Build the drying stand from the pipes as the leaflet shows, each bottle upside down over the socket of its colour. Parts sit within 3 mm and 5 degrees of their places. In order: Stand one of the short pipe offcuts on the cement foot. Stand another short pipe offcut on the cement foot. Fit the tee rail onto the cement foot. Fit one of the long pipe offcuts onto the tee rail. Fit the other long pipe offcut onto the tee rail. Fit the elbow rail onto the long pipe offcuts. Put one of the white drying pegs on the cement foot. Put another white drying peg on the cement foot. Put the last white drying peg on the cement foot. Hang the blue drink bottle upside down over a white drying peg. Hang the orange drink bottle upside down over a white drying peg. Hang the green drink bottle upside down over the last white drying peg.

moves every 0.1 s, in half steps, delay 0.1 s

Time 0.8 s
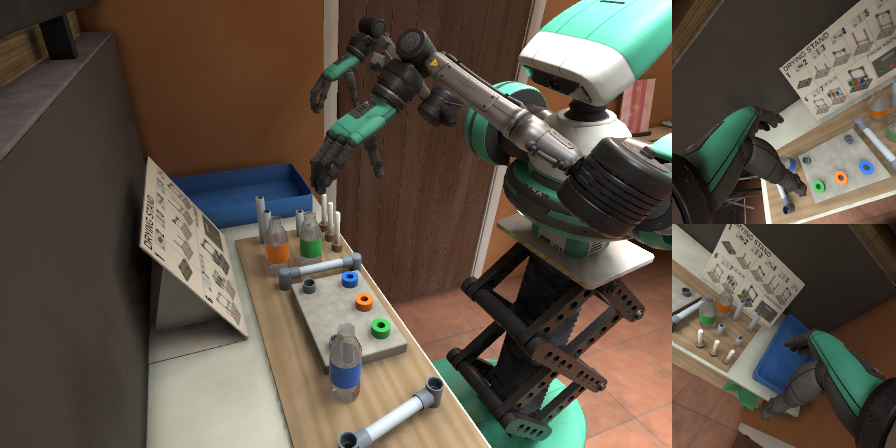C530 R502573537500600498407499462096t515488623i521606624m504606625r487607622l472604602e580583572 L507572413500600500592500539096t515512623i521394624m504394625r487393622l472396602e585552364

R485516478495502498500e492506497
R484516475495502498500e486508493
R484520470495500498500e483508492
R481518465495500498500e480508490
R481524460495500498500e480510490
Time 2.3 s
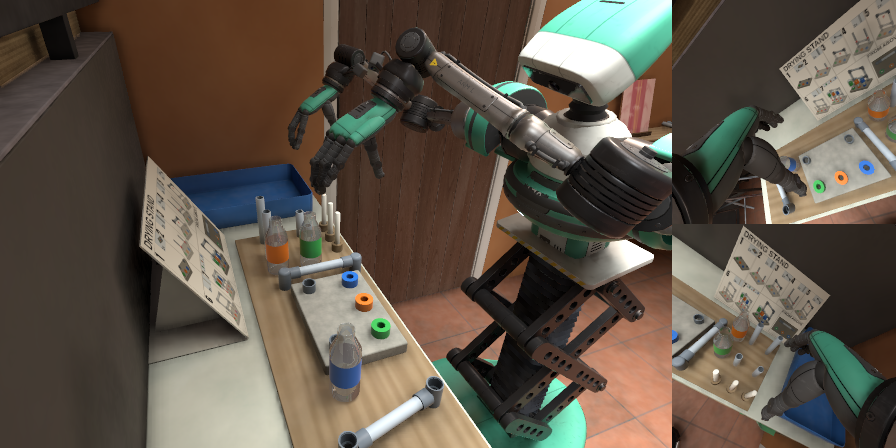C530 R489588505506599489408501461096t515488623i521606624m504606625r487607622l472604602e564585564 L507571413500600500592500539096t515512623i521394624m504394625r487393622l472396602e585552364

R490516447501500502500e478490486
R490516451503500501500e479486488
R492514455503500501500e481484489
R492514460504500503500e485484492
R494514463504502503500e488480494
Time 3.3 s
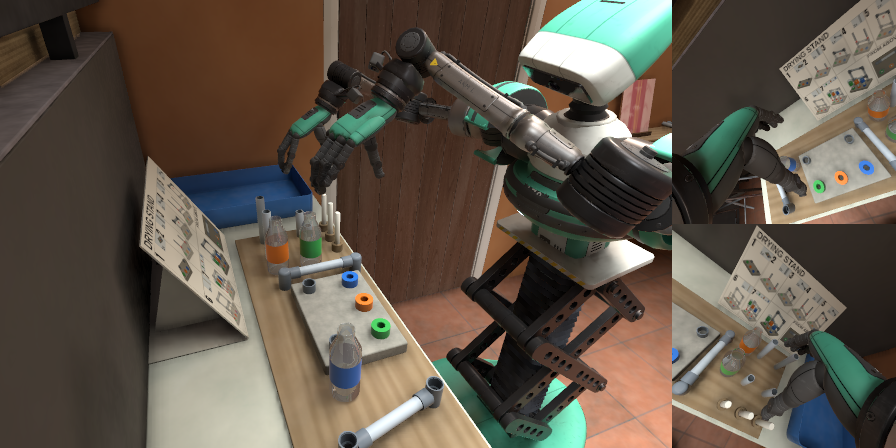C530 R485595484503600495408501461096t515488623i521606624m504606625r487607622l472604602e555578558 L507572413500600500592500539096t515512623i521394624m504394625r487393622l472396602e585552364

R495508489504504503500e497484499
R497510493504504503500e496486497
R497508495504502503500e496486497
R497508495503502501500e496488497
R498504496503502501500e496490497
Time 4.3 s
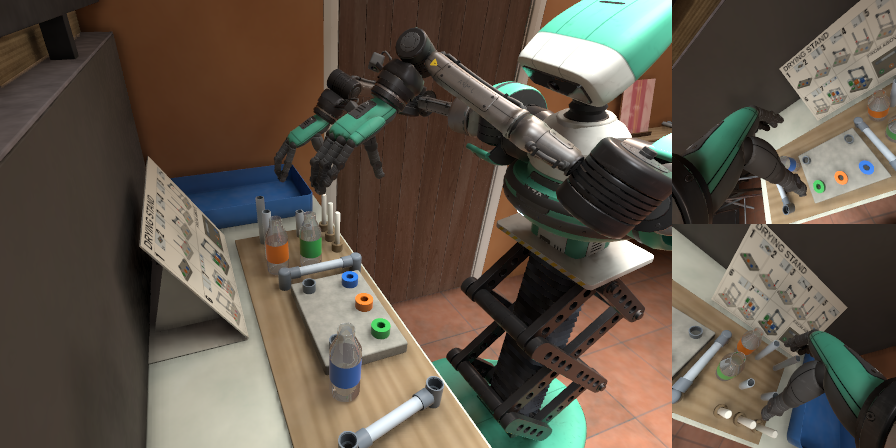C530 R483598481500600500406500465096t515488623i521606624m504606625r487607622l472604602e554573557 L507572413500600500592500539096t515512623i521394624m504394625r487393622l472396602e585552364

L502500499
hold
R500500500
hold
Rr500498500
Ri501500500m501500500r500475500l501490505
Ri502500500m502500500r501445484l504460505
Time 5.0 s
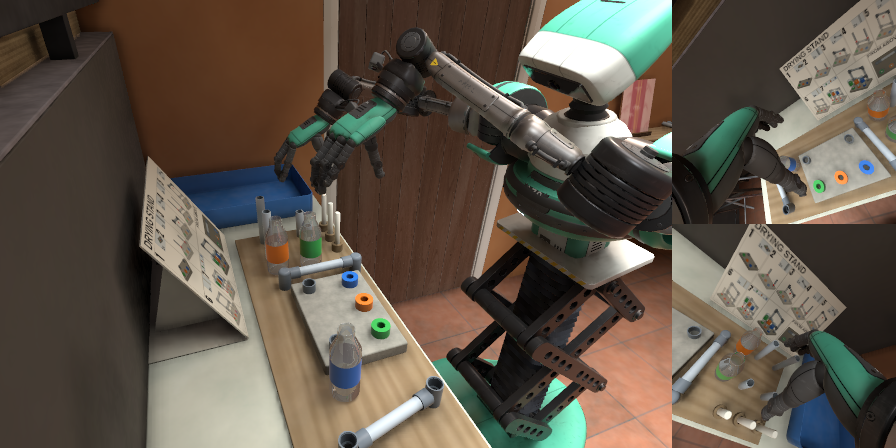C530 R483598481500600500406500465096t515488623i521606624m504606625r487605622l472604602e554573557 L507571413500600500592500539096t515512623i521394624m504394625r487393622l472396602e585552364

Ri502500500r502441459l507438483
Rr502463446l506449456
Rr501488462l503476456
Rl500498474
Rr501500496l500500494
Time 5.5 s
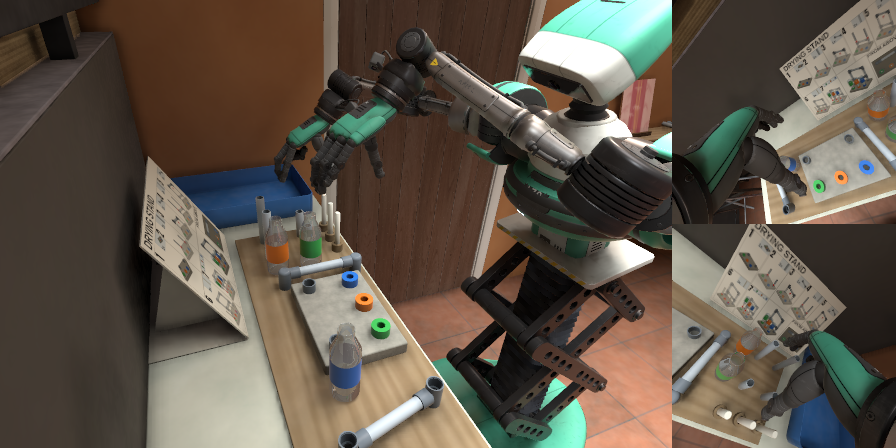C530 R483598481500600500406500465096t515488623i523606624m506606625r489540568l479538565e554573557 L507571413500600500592500539096t515512623i521394624m504394625r487393622l472396602e585552364

R500502500t500503501i500494501m500497500l500501497
R500510500t500509501i500488501m500491500
R501522502t500511501i501486501m500488500
R503544501t500511500i501488500m500488500
R504564503t500511500i500496500m500488500
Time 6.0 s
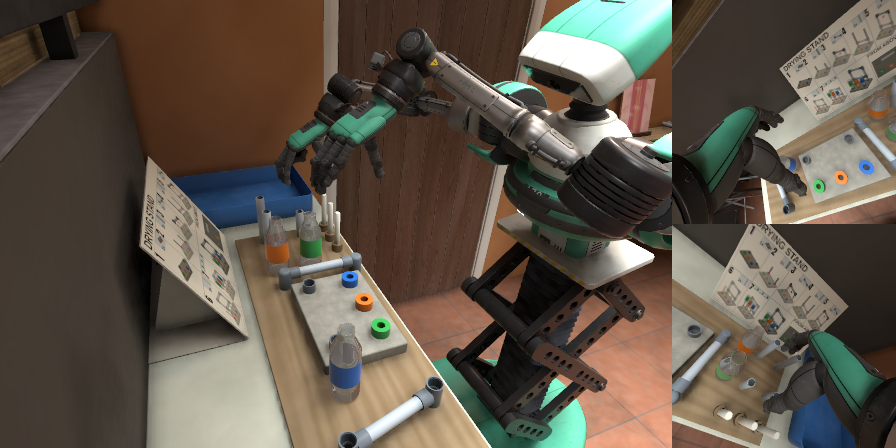C530 R483601481500600500406500465081t515498624i524592626m506596625r490540566l478539560e554573558 L507572413500600500592500539096t515512623i521394624m504394625r487393622l472396602e585552364

R504582503t500505500i500496500m500495500
R503590505500498500500t500506500i500497500m501495500
R504586503t500507500i500497500l501500499
R502570504t501522499i499491500m500491499r500500498l501500497
R503550501t500506500i500497500m500497500r499500500l500500499
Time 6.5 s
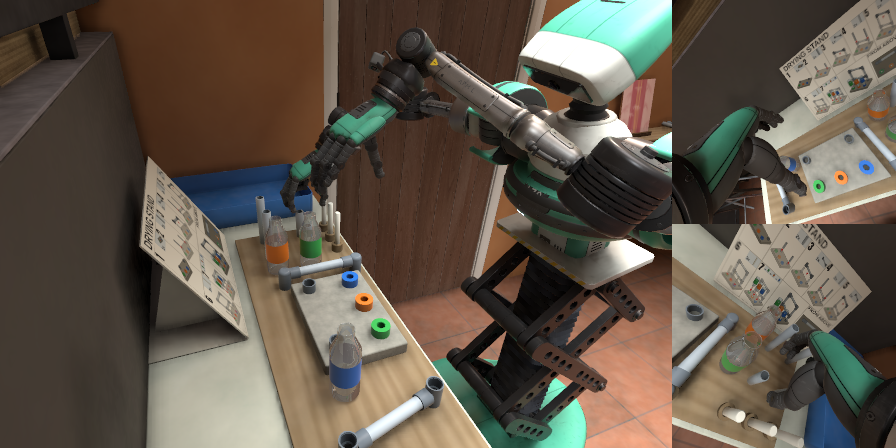C530 R483620482500600500407500465064t515508624i524586626m507587625r490540566l479539560e557576560 L507572413500600500592500539096t515512623i521394624m504394625r487393622l472396602e585552364

R500530500t500495500i500501500m500501500
R502514499r500500501l500500501
hold
hold
hold
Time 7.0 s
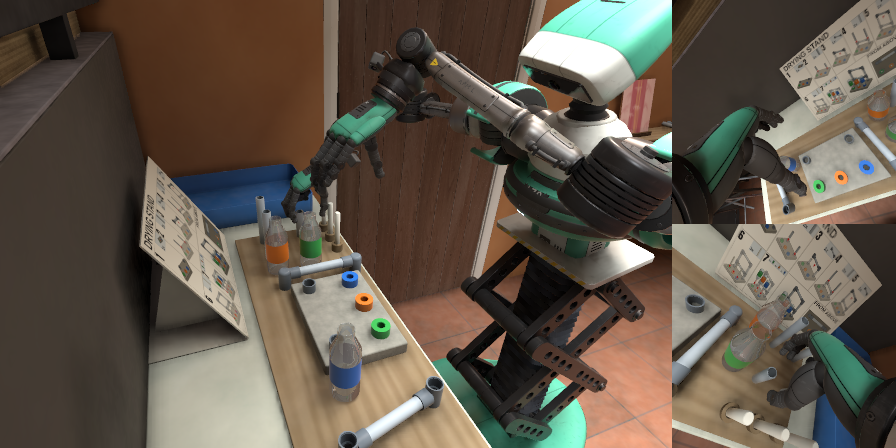C530 R484627482500600500407500465061t515509624i524585626m506585625r490540566l479539559e557578560 L507571413500600500592500539096t515512623i521394624m504394625r487393622l472396602e585552364

hold
R500500500t500502500 L502500499m500501500r500501500
R499508498t500508500i500495500m500494500 L509500491t500494501i500506501m500506500r500506500l500504502
R500520496t500513500i500489500m500488500 L522502476t500489501i500511501m500512500r500512500l500509504
R501536493t500512500i500489500m500488500 L542506453t500488501i500512501m500512500r500512500
R501544493t500510500i500488500m500488500 L559508432500502500500t500487500i500512500m500512500r500512500l500504502
R500540496t500509500i500487500m500488500 L572510417t500494500i500503500m500502500r500506500l501505503
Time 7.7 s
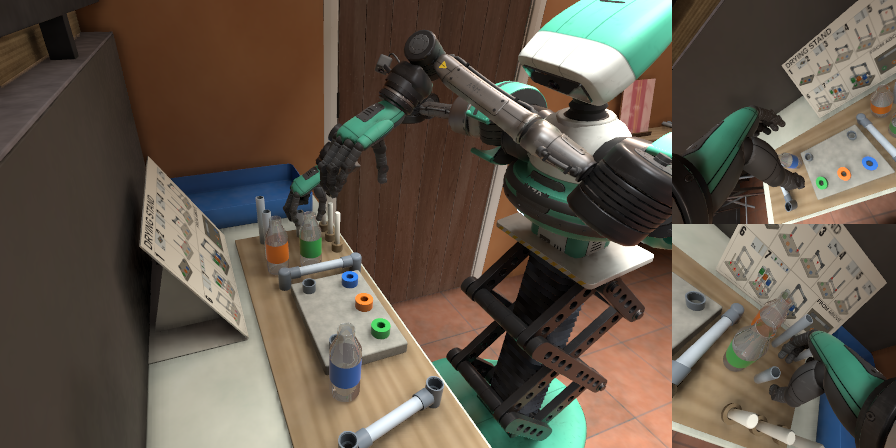C530 R483631481500600500406500465040t515520624i524575626m506575625r490540566l479539559e557579559 L511572409500600500592500539082t515502624i521405626m504405625r488404622l472403606e588553358

R502530499t500510500i500489500m500489500 L578510412t500488500i500506500m500503500r500506500l501507503e580520416
Rt500503500m500495500e501498502 L581512410500502500500t500498500i500501500m500502500r500502500l500508502
R503506501t500504500m500497500 L583512410t500497500i500504500m500505500r500504500
Rt500506498i499495499m500496499 L581510410499502498500i500503500m500505500
Rt502521492i498489496m499490495r500500498l500500498 L581512410501502497500t500492500m500502500
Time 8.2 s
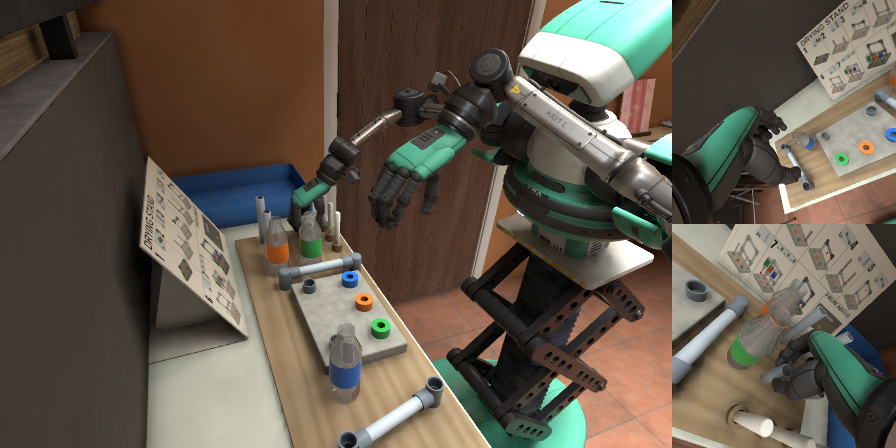C530 R483637481500600500406500465019t515529625i524562626m507563625r490540566l479539559e556579559 L530575387499600500593501537064t515492624i521413626m504411625r488413622l472413609e608559338

Rt503529488i498485494m499486493r500500497 L581512410t501475496i500512499m500506499
R500496500t502523491i498489495m499488494l501500497 L581512409499502498500t500496500i500503500m500502500
R500486500t500515495i499492497m500491496r500500497 L577510415t499509500i500498500
R500470500t500513496i499494498m500492497r500500497l501501498 L569508425499502498500
R503446501t500512497r500500497l500500498 L551506445t500508500m500499500
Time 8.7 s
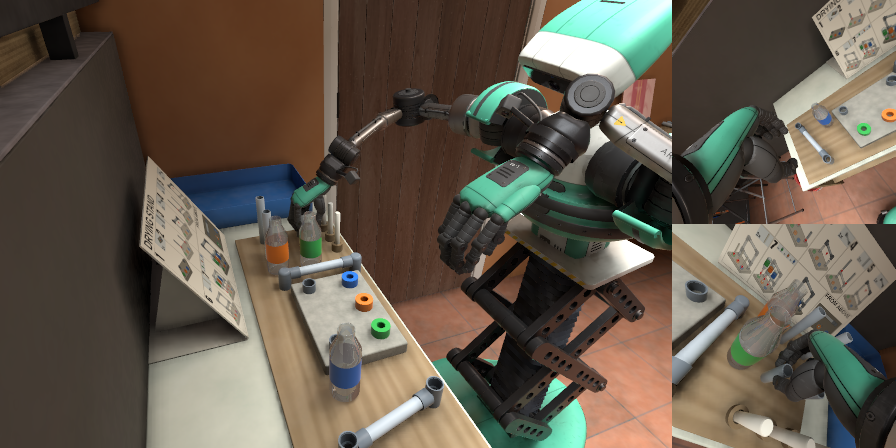C530 R483637481500600500406500465013t516532624i523559625m506561625r490540563l479539556e556579559 L550578365499600500593501536050t515482624i521419626m504416625r488415622l472413609e636566328

R509422505t500511497i499495499m500493498r500500497l500500498 L533504462
R523408511499500498500t500510497i499496499m500494498l500500498 L516502482
R540402514t500509497i499497499m500495498r500501497l500501498
R553402510t500508498l500501498
R557408495
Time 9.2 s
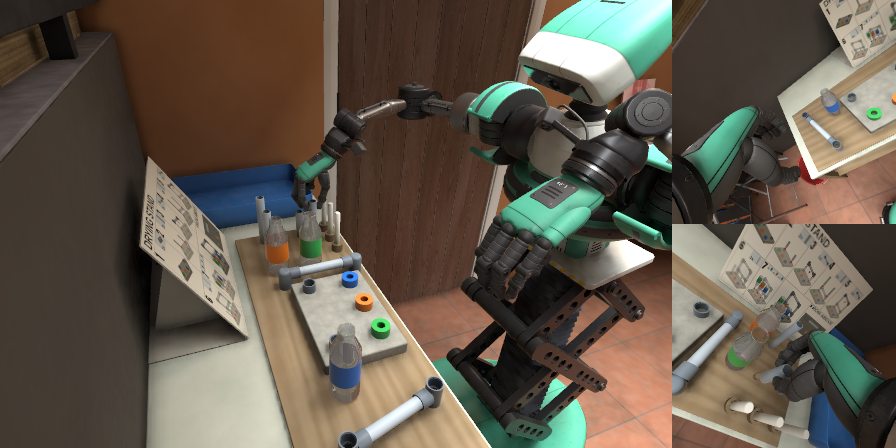C530 R488618482500600500407500465014t516531624i524559625m507562625r491540558l479540553e560575562 L558580357500600500594500535060t515490624i521416625m504416625r488415622l472413609e648568327

R554426464t500511497i499495499m499494498r499501499l500501499
R546448429t500513496m499493497l500501499
R538474402i499494498r499501499e431502444
R528490391t500512497r500501499e423502430 Le505496502
R522498388t500509498i500496499m500494498r500502499e422504420
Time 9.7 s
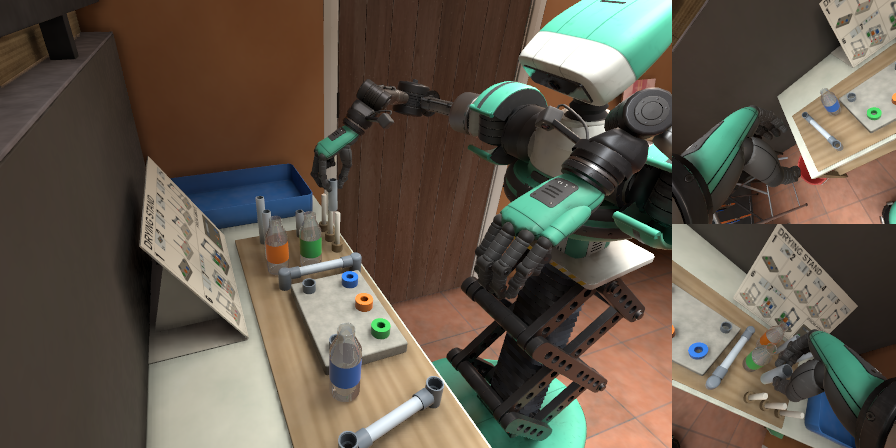C530 R501602471500600500407500464014t515531624i523559625m506561625r490542556l478542551e555573558 L558579357500600500594500535060t515490624i521416625m504416625r488415622l472413609e648568327

R522498388500500500500t500507498i500497499m500495498e428504413
R525500389t500507498i500498499e434500403
R523500390t500506499m500496499r500500501e443500403
R521502390501500502500t500506499i499499500r500499501l501500501e450498400
R518506389t500507498i499498499e458498394
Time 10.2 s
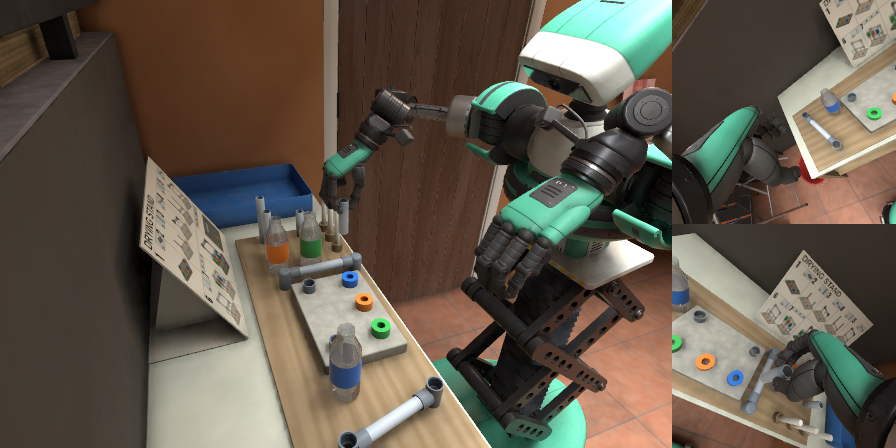C530 R507602443501600500407501464015t515530624i524559625m506561625r490543556l478542551e537574536 L558579357500600500594500535060t515490624i521416625m504416625r488415622l472413609e648566327

R511510388i499498500e467498394
R503520390t500505499i500498500r500500501l500499501e476502394
R494530394e485508399
R484538397t500506499i500497499m500495498e492512404
R477544400m500496498e499514410
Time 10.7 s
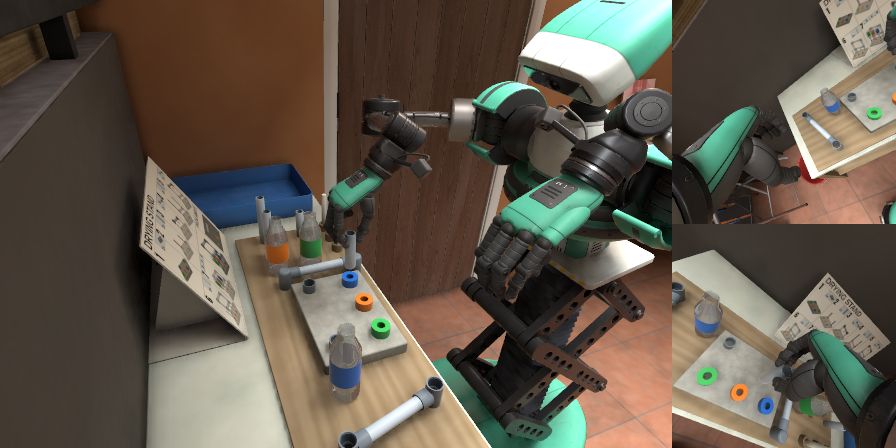C530 R509606416501600501407502465015t515530624i524559626m506562626r490542558l478541552e530574509 L558580357500600500594500535060t515490624i521416625m504416625r488415622l472413609e648567327

R474550404t500505499i500499500e505516412
R476550412t500503499m500497499r500499501l501500501
R478548426499500503500m500498499r500499502l501500502
R487540453t500502499i500500499r500499503l501499503
R493532481r500499503
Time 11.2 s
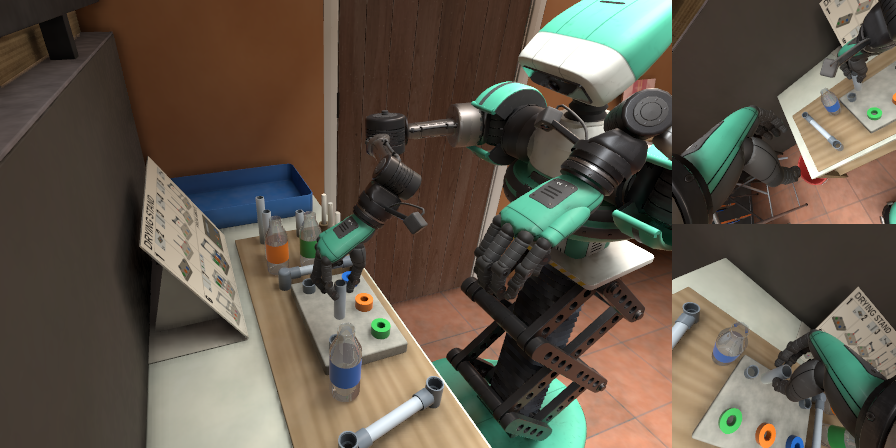C530 R504618393502600501406502465016t515530624i524559626m506562625r490542559l479541553e531578487 L558580357500600500594500535060t515490624i521416625m504416625r488415622l472413609e648567327

R497520499r500499503l500499502
Rt500507499i499498500m500496499l500500501
R498500501t501512497i499495499m500494498r500500499l500501499
Rt501519494i498492497m499491496r500501497l500501498
Rt501516495i499493498
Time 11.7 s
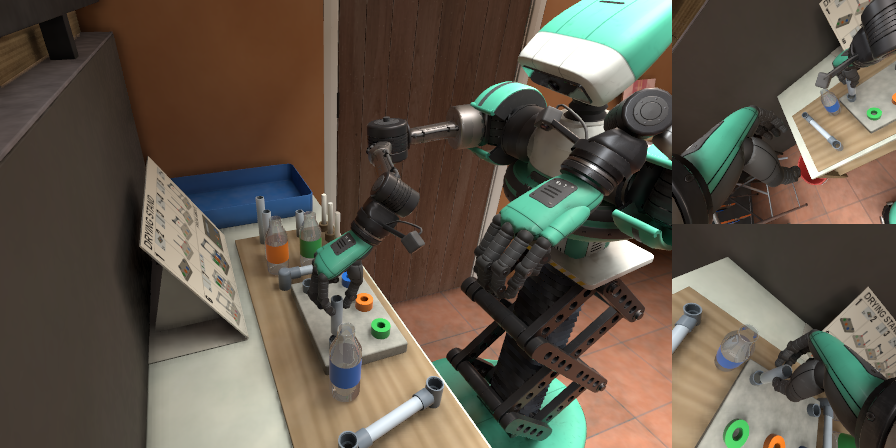C530 R503622390501600501406501465015t515530624i524560625m506562625r490540562l479540556e532580485 L558579357500600500594500535060t515490624i521416625m504416625r488415622l472413609e648567327

R501500497t500510497i499496499m500493497r500500497l500501498
R502504490503500501500t500506499i500498500m500495499r500501497l500501498
R503510488504500503500t500505499m500496499l500501498
R503516492t500505499i500499499
R501518497t500504499m500497498r499500501l501500500
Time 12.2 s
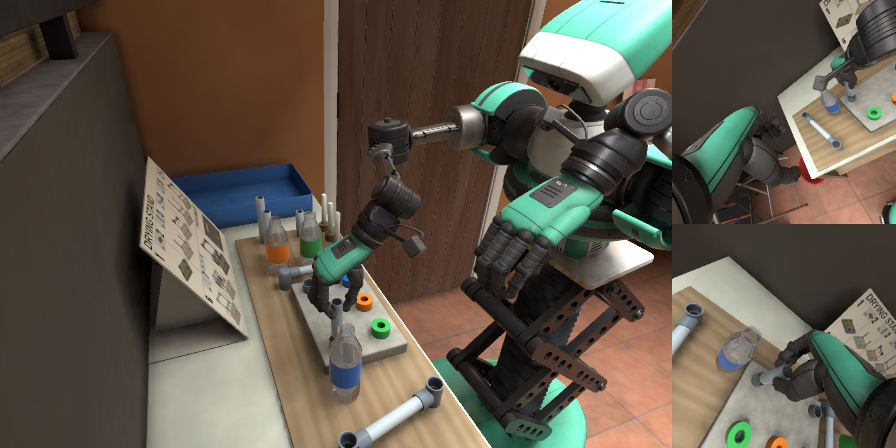C530 R503623389500600502406501465015t515530624i524559626m506562626r490542557l478541552e532580483 L558579357500600500594500535060t515490624i521416625m504416625r488415622l472413609e648567327

R499516503l501499502
R499516503t500503499r500499502
R501518502t500504499i500499500
R502522499t500507498i499498500m500495498r500500501
R502524499t500510498i499497500m500494498r500501499l500500499
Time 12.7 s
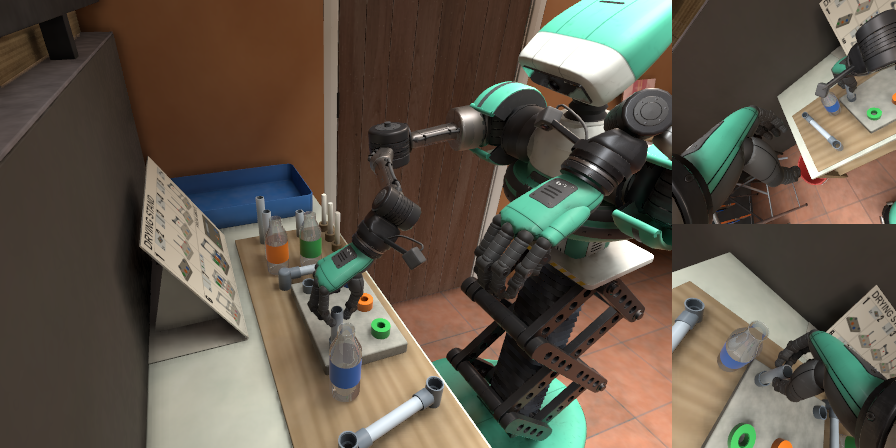C530 R503627388500600502406501465015t515530624i524559625m506562625r490541559l479541554e533582483 L558579357500600500594500535060t515490624i521416625m504416625r488415622l472413609e648567327

R500520500t500510497r500501498l500501498
Ri499497499r500501497
Rt500507498m500495498l500501498
Rt500506499i500498499l500500499
hold
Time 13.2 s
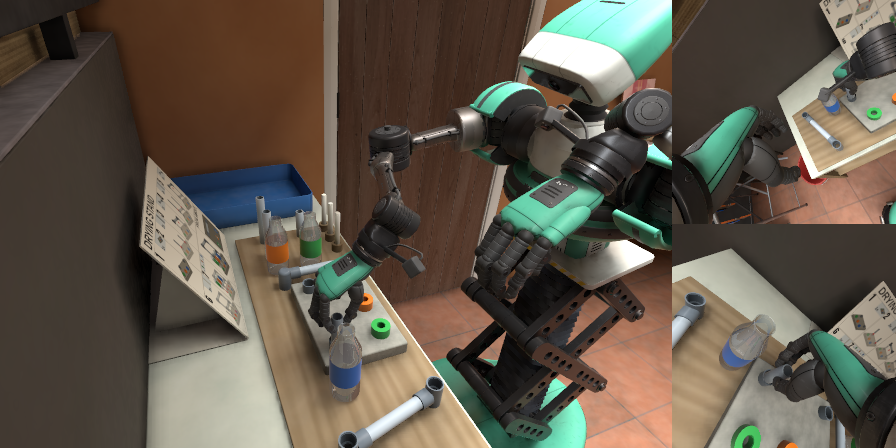C530 R503631388500600502406500465014t515531624i523559625m506562625r490542557l478542552e533584482 L558579357500600500594500535060t515490624i521416625m504416625r488415622l472413609e648567327

Rt500506499m500496499
Rt500502499i499500500m500499500
R500500500t500500499i499501500m500501500
R500498500t500499500i500502500m500501500
R500494500t500498500i500502500m500502500
R500482500t500498500i500503500m500503500e498486501
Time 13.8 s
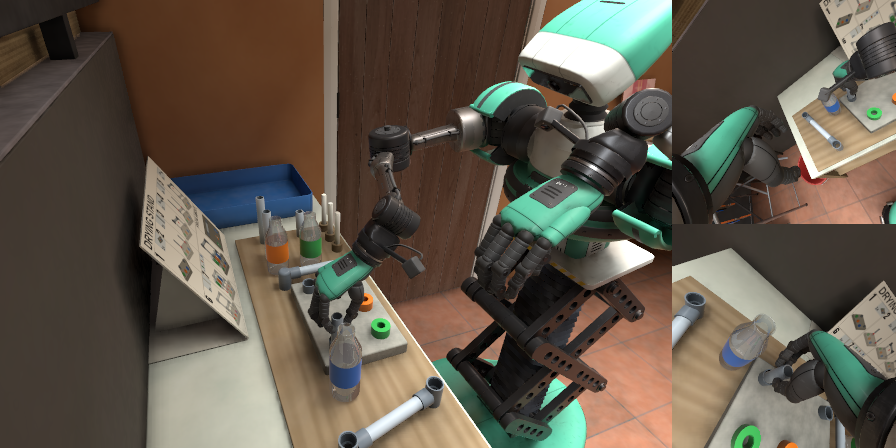C530 R503632388500600502406501465017t515529624i523560625m506563625r490542557l478541551e533584482 L558580357500600500594500535060t515490624i521416625m504416625r488415622l472413609e648567327

R499468503t500495500i500507500m500506500r500499502l500500501e496480502
R498444510t500490500i500513500m500511500r500499504l501498503e495472509
R496430524t500485500i500517500m500515500l501498505e492470521
R487434557t500483500i500518500m500516500r500499506l500499503e485474553
R480456589t500489500l500500502e483486586
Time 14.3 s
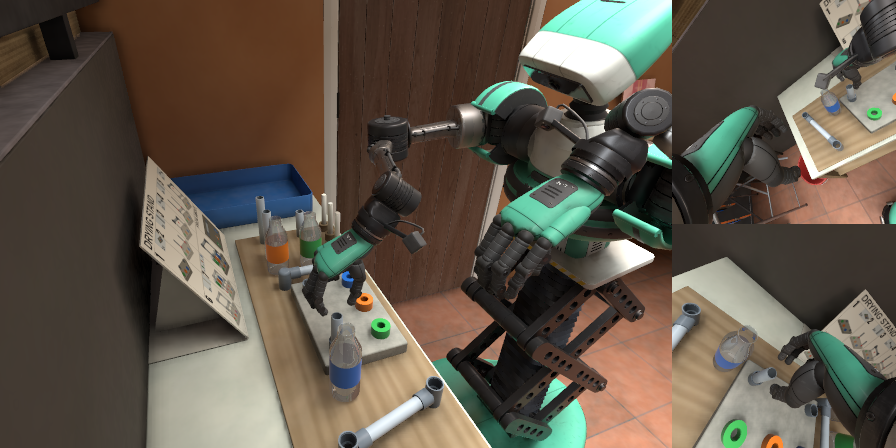C530 R503620391500600502406500465046t515516624i523576625m506577626r490541560l479539555e532579484 L558579357500600500594500535060t515490624i521416625m504416625r488415622l472413609e648566327

R474472610r500499504l500500502e487494604
R474474612499500498500e495494606
R474478614r500500502l500500502e502496607
R476484613e510498606
R475488611501500497500l501500502e518498602
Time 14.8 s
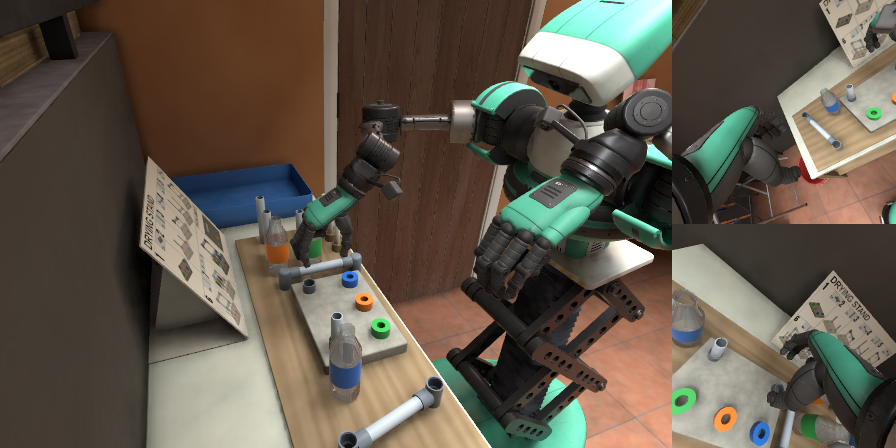C530 R496613418499600501406500465062t515508624i523585625m506585625r490540566l478539558e530576509 L558580357500600500594500535060t515490624i521416625m504416625r488415622l472413609e648567327

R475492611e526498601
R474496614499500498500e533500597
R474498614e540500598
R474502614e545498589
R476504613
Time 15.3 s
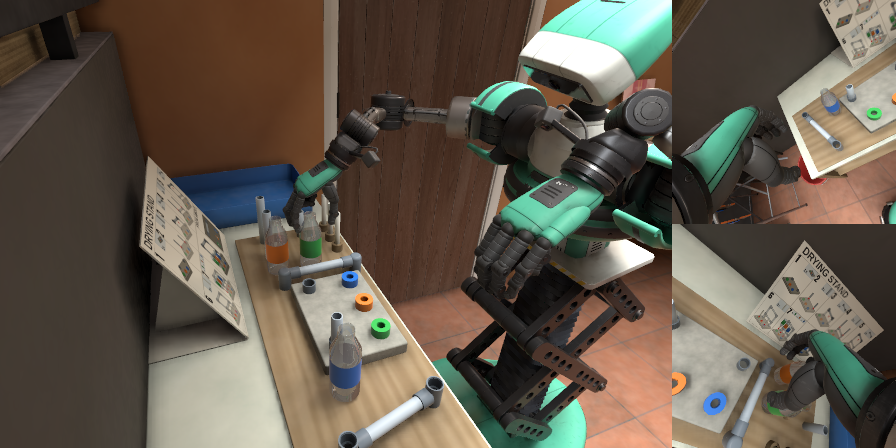C530 R489611446500600501407500465062t515508624i523585625m506585625r490540566l479539560e537576534 L558580357500600500594500535060t515490624i521416625m504416625r488415622l472413609e648566327

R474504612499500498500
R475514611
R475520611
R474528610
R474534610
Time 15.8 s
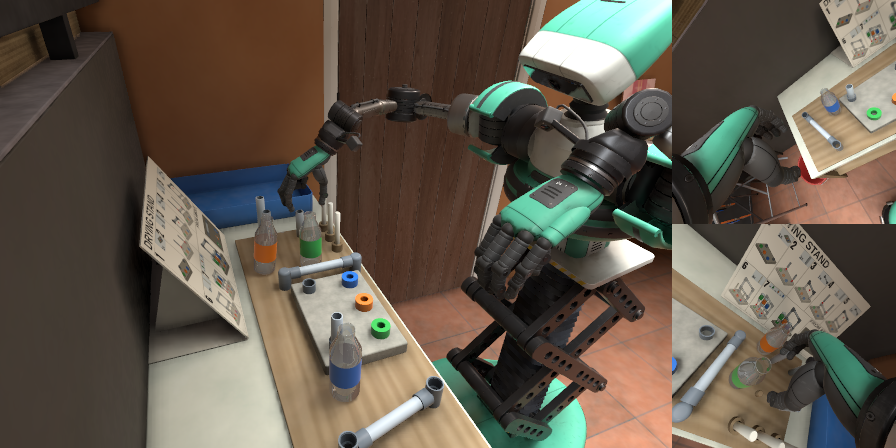C530 R483614474500600500407500464062t515508624i523585625m506585625r490540566l479539560e550576554 L558580357500600500594500535060t515490624i521416625m504416625r488415622l472413609e648566327

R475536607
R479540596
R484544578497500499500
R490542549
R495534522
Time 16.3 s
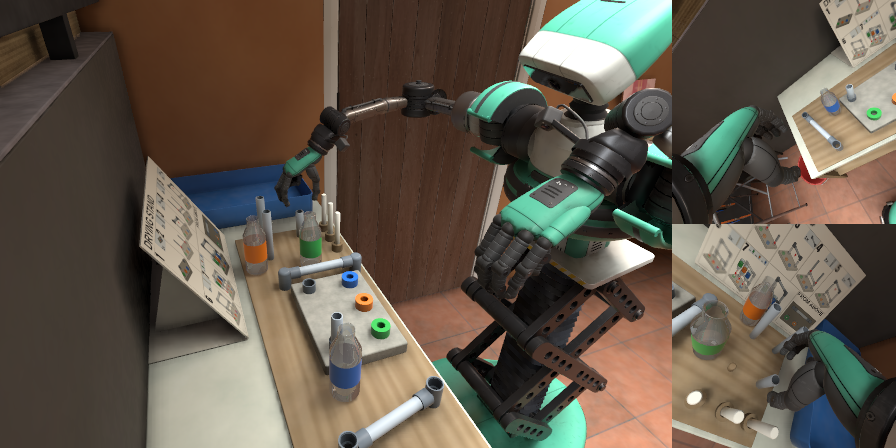C530 R477624497500600499407500464062t515508624i523585625m506585625r490540566l479539560e562575564 L558579357500600500594500535060t515490624i521416625m504416625r488415622l472413609e648566327

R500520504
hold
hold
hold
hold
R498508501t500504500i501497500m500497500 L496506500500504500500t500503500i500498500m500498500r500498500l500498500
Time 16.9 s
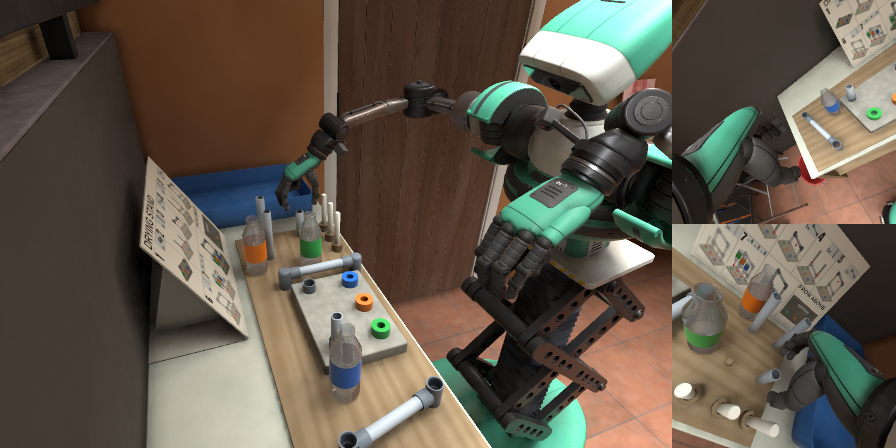C530 R477628499500600499407500464062t515508624i523585625m506585625r490540566l479539560e564575565 L558579357500600500594500535060t515490624i521416625m504416625r488415622l472413609e648566327

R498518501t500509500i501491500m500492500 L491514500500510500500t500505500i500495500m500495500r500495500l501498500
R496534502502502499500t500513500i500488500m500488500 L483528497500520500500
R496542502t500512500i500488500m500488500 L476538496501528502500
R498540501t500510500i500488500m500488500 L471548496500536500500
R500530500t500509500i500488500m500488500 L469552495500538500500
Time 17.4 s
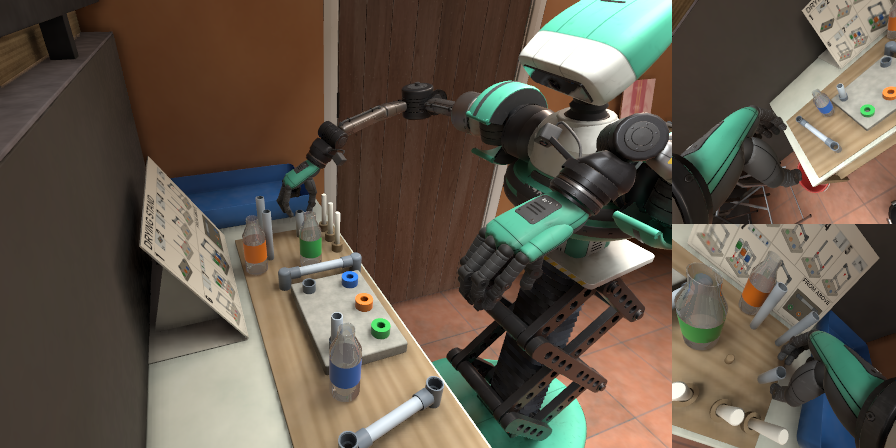C530 R476635499501600500406501465036t515521624i524572625m506572626r490540566l479539560e563576564 L554586356500600500598500521069t515495624i521411626m504411625r488410622l473411609e649568327

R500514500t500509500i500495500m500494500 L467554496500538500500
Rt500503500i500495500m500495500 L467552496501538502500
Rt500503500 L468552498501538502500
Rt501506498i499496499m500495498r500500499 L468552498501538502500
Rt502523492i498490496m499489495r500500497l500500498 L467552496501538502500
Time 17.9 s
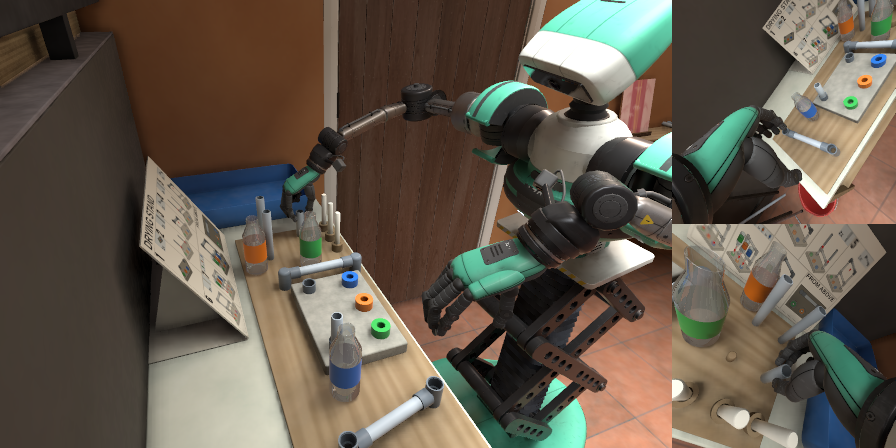C530 R476638499501600500406501465018t515529624i524562625m506562626r490540566l479539560e563577564 L546599355500600500599500487069t515495624i521411625m504411625r488410622l473411609e648572327

R500498500t504534484i497484493m499483491 L467552496500538500500
R500486500t503530487i498487494m499484492r500500497l500500497 L467554496500538500500
R502472499t501522492i499490497m500486494r500500497 L468554498500538500500
R505444496t500517494i499492498m500488495r500500497l501501498 L469552495499538503500
R511422490t500515495i499494499m500489496r500500497l501501498 L470552497499538503500
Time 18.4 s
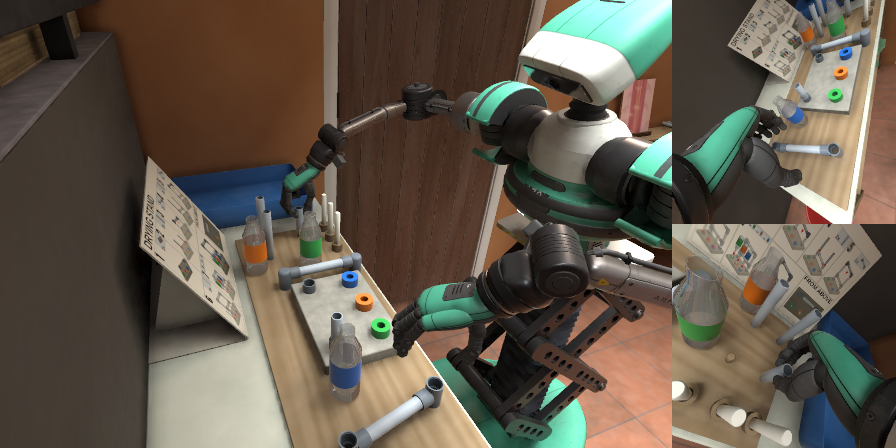C530 R476634499501600500406501465013t516533623i524559624m506562625r490540562l479540556e563576564 L537613354501600500589499455069t515495624i521411625m504411625r488410622l473411609e640576327

R526410476t500512496i499495499m499492497r500500497l500501498 L467552496501538502500
R545414459t499509498i499497499m499493498l500500498 L467552496500540500500
R555416447t499508498r500501497l500500498 L467552496498540501500
R557420442t499508498i499497499m500494498l500500498 L468554498498538501500
R554430432i500498499l500501498 L470558497500534500500
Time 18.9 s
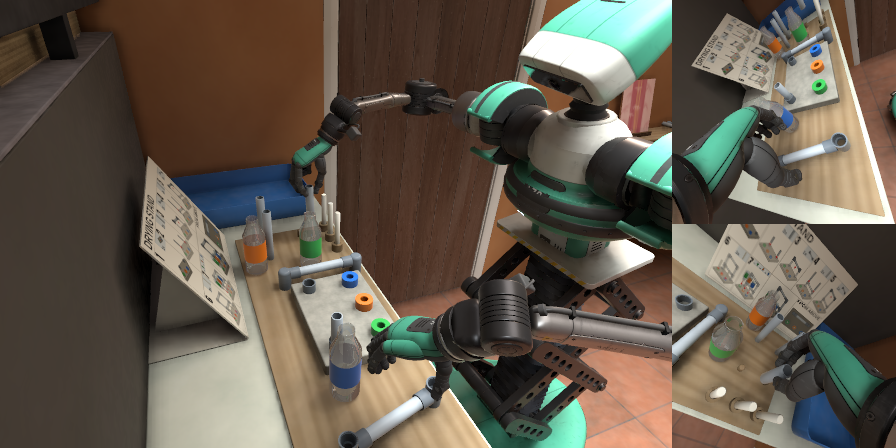C530 R486613491500600500406500465014t515531624i523559625m506562626r491541558l479541553e564574565 L529626353500600500569500428069t515495624i521411625m504411625r488410622l473411609e628582330

R548442420t500507498i500499499r499501499e460494472 L475560499500528500500e455520517
R539460404t500506498l500501499 L486550498498518501500
R530476395t500507498r499501499 L495536498
R518498389t500510497i499497499m500493496r500502499 L499516498
R507512388t501516495i499495498m500491495 L500506500501500502500
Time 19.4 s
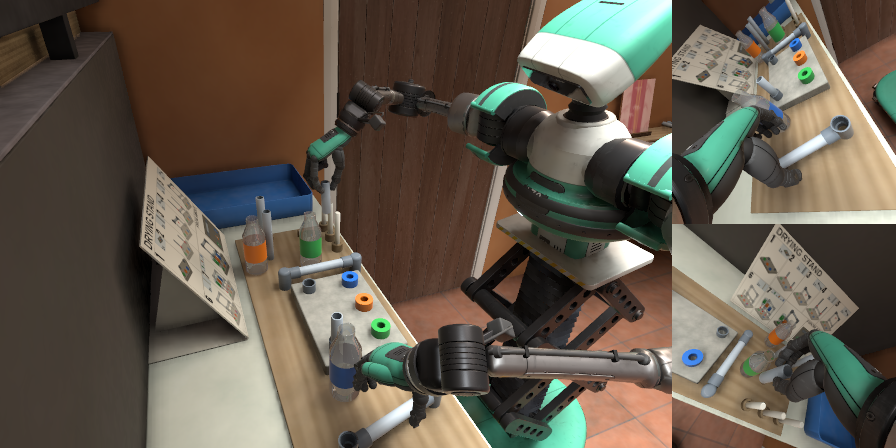C530 R496602469501600500406501465015t515531624i524560624m506562626r490542556l478542551e553573557 L525638353500600500556499417069t515495624i521411625m504411625r488410622l473411609e618587333

R493528393t500512497i499497500m500493497
R482540398500498500500t500514496i499496499m500492497
R472550403t500516495i499495499m499490496
R466554410i499494498e461516417
R466556419501500502500t501516495m499489495
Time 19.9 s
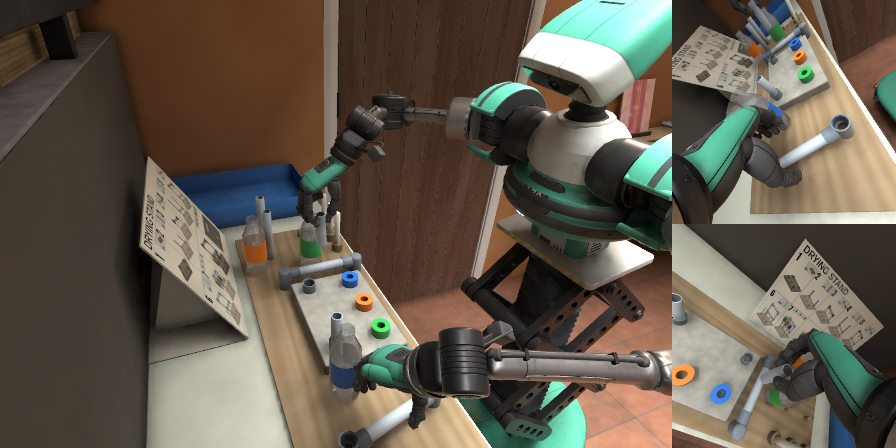C530 R494610445502600500407502464014t515532624i523560625m506562625r490543556l478542551e537577536 L525638353500600500556500417069t515495624i521411625m504411625r488410622l473411609e619588333

R470554432
R480548458t500514495i499495498
R490536483t500513496m500491496
R497518499i499496499
R501506502t499509497i500498499m500493497
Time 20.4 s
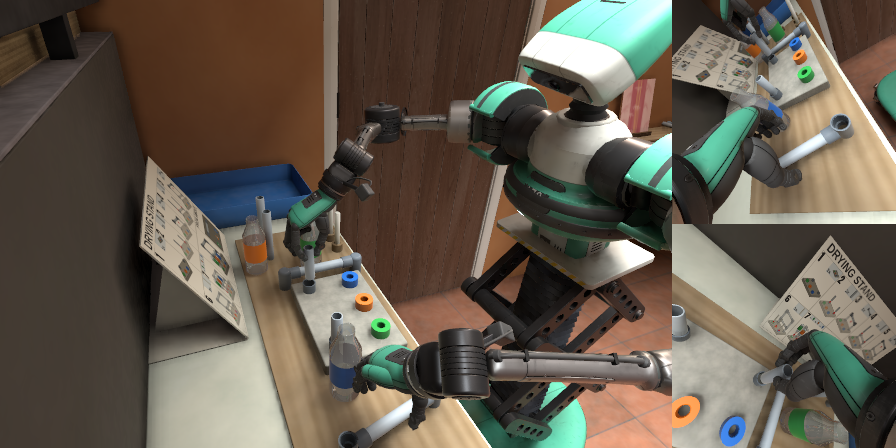C530 R488623431502600501406502465014t515532624i523559624m506562625r490543556l478542551e533581522 L525638353500600500556500417069t515495624i521411625m504411625r488410622l473411609e619587333

hold
hold
Rt500511497m500492497
R500502500501500502500t501514496i499496499m500491496
R497506499502500504500t501515496m500490496
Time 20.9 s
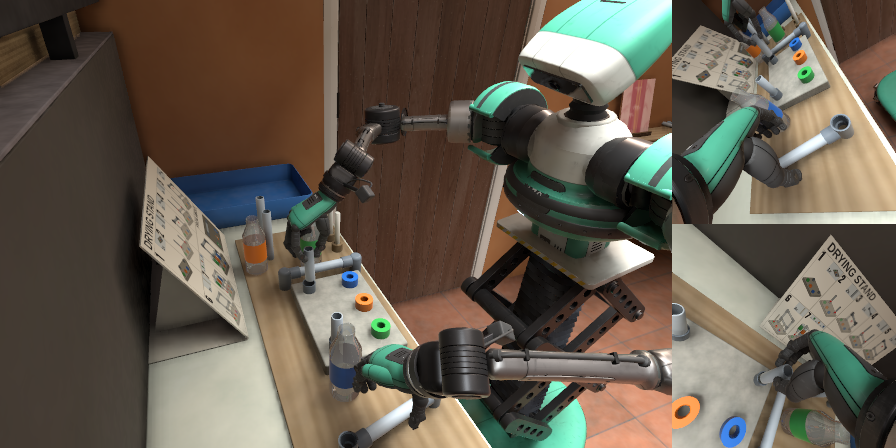C530 R488623431501600501407501465014t514531624i524559624m506562625r490543556l478542551e533581523 L525638353500600500556500417069t515495624i521411625m504411625r488410622l473411609e619587333

R497510499i499495499
R497512499t500514496
R500514500t500513496i499496499m500491496
R502512499t500511497i499497499m500492497
R500514500t499509497i500498499m500493497
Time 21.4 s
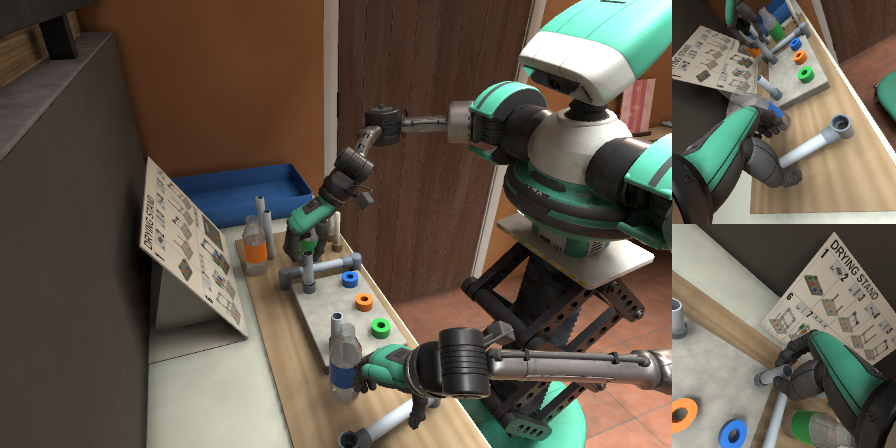C530 R487626431500600502406500465014t515532624i523559625m506562625r490543556l478542551e533582522 L525638353500600500556500417069t515495624i521411625m504411625r488410622l473411609e619587333

R500516500t499508498
R501522502t499507498i500499499
R503524501i500499500
R502520499t500508498
R500510500t500510497i499498500
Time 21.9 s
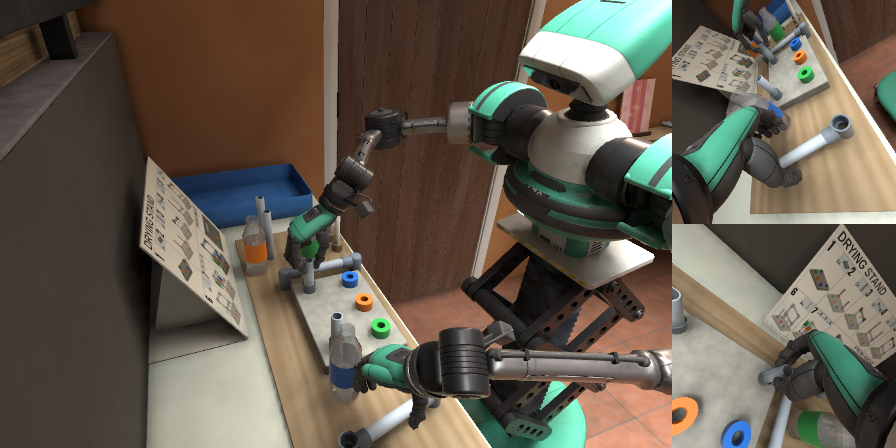C530 R487631431500600502406500465015t514531624i524559625m507562625r490543556l478542551e533584522 L525638353500600500556500417069t515495624i521411625m504411625r488410622l473411609e619587333

hold
Rt501511497i499498499m499492497
Rt501513496i500497499
Rt501510497m500493497 L500502500t500496500i500502500m500503500r500503500l499504500
R500502500t500503499i500499500m500498499 L500510500t500490500i500508500m500508500r500508500l499510500
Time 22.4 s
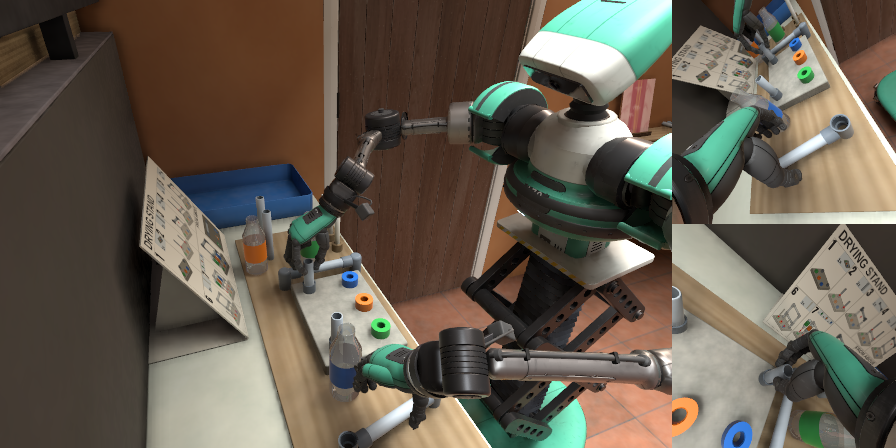C530 R487631430499600501406500465014t514531624i524559624m506562625r490543556l478542551e533585522 L525638353500600500556500417069t515495624i521411625m504411625r488410622l473411609e619587333

R500500500t500499500i500501500m501500500 L501522502t500487500i500512500m500512500r500512500l500513500
R500498500t500499500i499502500m500501500 L501538502t500488500i500511500m500512500r500512500l500513500
R500494500t500498500i500503500m500502500 L500548500t500490500i500512500m500512500r500512500l500513500
R500484500t500498500i500503500m500503500 L500546500t500491500i500512500m500512500r500512500l500508500
R499468503t500494500i500507500m500507500r500499501l500499501e497482504 L500534500500498500500t500491500i500512500m500512500r500512500l500505500
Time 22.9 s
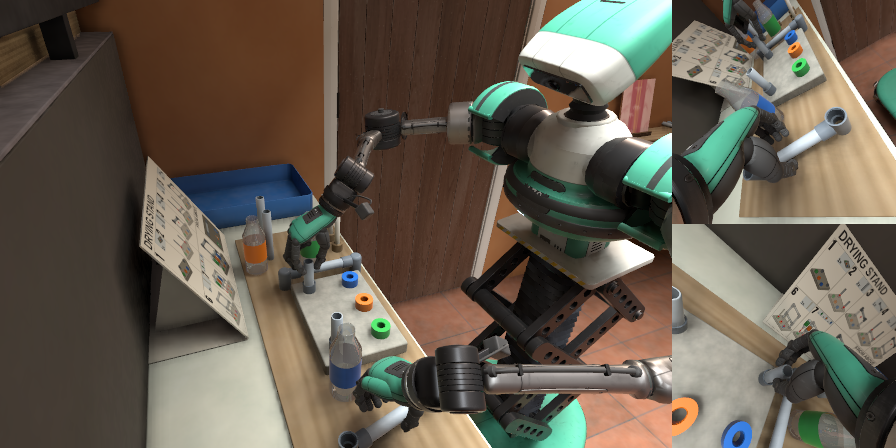C530 R487631430500600502406500465019t514529624i523561625m507564625r490543556l478542551e533585522 L525646353500600500556500417036t515479624i521427626m504428625r488427622l472431609e619590334

R493442512500502500500t500489500i500513501m500511500r500499502l500500503e497470508 L501518502t500491500i500506500m500505500r500505500l500503500
R482424526500506500500t501485500i500517501m500515500r500498506l501498505 Lt500497500i500504500m500504500r500504500
R461432554498514501500t501484500i500517500m500515500r500499504l500499503 Lt500497500
R445454579498520501500t500490500i500511500r500499507l501498505 Lt501492498i500506498m500503499r500507500l500505500
R435470597500524500500t500495500r500499505 L500498500t502479493i500512496m500505498l500505500
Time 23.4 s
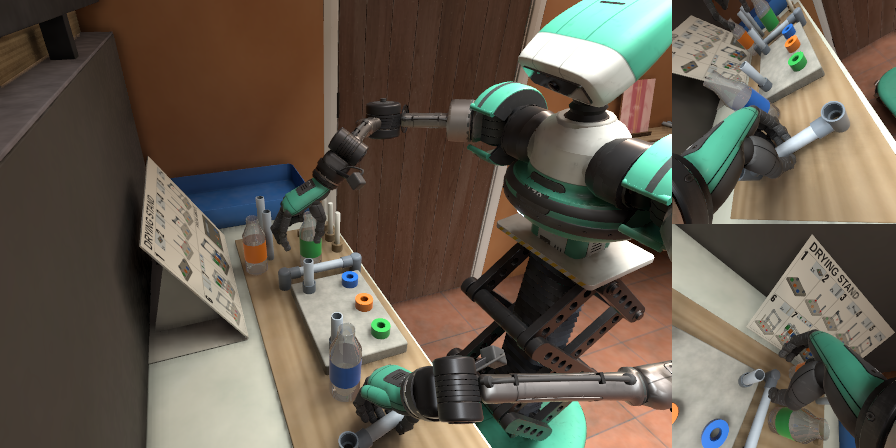C530 R482617438499600501404500470056t515511624i524582625m507582625r490541561l478540555e533579525 L525650353500600500557500418020t515471625i521437626m504436626r488436622l472435609e618592334

R432470599499524498500r500499503 Lt503473489i499515495m500507497r500504498
R432472599499524498500r500500502l500500501e514484535 Lt502477491i499513496m500505498r500505498
R433472596500524500500l500500501e515484531 L502496499t501479493i499514496m500506498l500502500
R437480592500524500500e511488523 L502486499t500482494r501503499
R446492581500520500500e508492516 L501470502t499484495i500512496
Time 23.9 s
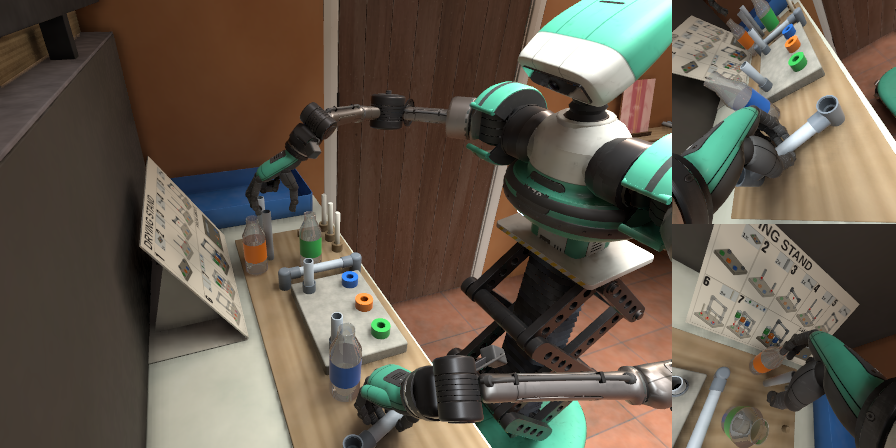C530 R465610462500600500400500491062t515508624i524585626m507585625r490541566l479539559e537576535 L525649353500600500557500418016t517468624i521437626m504438625r487440622l472440609e618592334

R465512552500512500500e505500511 L502444513500492500500t498488496i500509497m501503499r501501500
R484522523501506502500e506508508 L504420522500484500500t498492498i500507498
R498520505 L511410537499472498500t497494499i500505499m500501500r500501500
L513410547500464500500t498495499
L514412553502460499500i500504499m500501500
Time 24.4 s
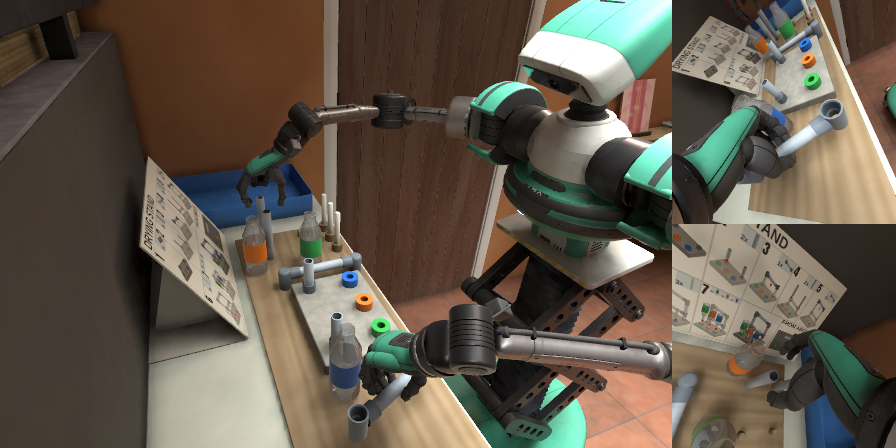C530 R459613471500600500400500499062t515508624i524585626m507585625r490541566l479539560e538576537 L526633358500600499567499426018t515471625i521438626m504438625r488439622l472441609e622586332

L512412554502460499500t499496499i500503499
L509414556502460499500t499497499i500502499e510462493
L507420557500460500500t499497499m500500499
L501432562500460500500
L491446569501460497500t499494499
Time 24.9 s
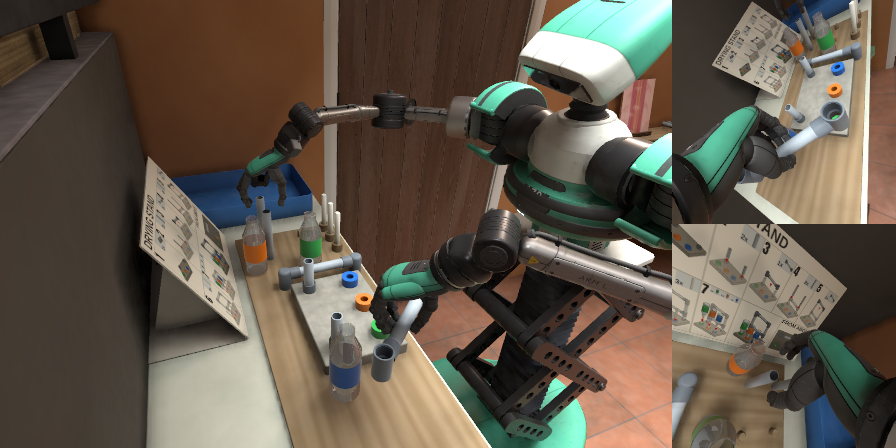C530 R459613471500600500400500499062t515508624i524585626m507585625r490541566l479539560e538576537 L528612372500600500588500453019t515472625i521438625m504438625r488439622l472441609e627578329

L476464576502458499500t500490497i500504499m500502499
L465478581502458499500t501485496i500506498m500504499
L455492583500460500500t501484495i499507498r500502499e421482533
L447502580500460500500i499508498
L439512573500458500500
